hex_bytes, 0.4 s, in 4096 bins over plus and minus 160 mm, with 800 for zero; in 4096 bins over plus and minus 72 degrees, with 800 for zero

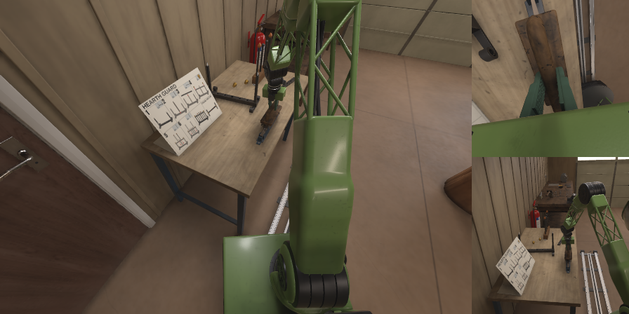R 209 631 846, 12 99 8, 89 -7 -46, 21. Base. Camera 1488, 0 78 62, 100 0 0

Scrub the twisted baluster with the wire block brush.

5957FC7B2800800800FED800800800
